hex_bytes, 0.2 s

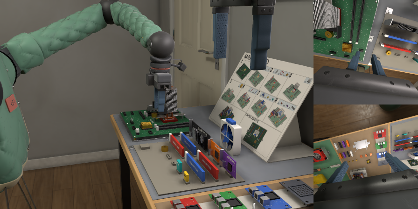R 122 72 513, 0 100 0, -26 0 97, 110. L 2 322 1091, -4 100 -1, 26 0 -97, 34. Base. Camera 435, -1 28 96, 100 2 0

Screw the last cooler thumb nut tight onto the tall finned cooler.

8048017FD8008008000007D99CD8DA8126457FEB08800800800
